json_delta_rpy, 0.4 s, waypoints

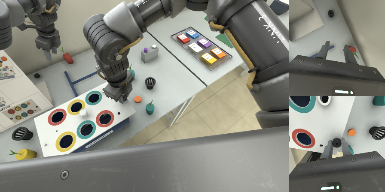R 383 47 970, 0 -1 -100, 81 -59 0, 26. L 675 400 975, 0 40 -92, 97 -21 -9, 45. Base. Camera 116 -9 1444, 49 -6 -87, -12 -99 0

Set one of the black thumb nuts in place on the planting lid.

{"right": {"position": {"x": 0.4, "y": 0.0, "z": -1.3}, "rotation": {"roll": 0.0, "pitch": 0.0, "yaw": -0.1}, "grip": 0.00}, "left": {"position": {"x": -22.6, "y": 125.2, "z": -41.3}, "rotation": {"roll": 1.1, "pitch": -5.5, "yaw": 11.8}}}
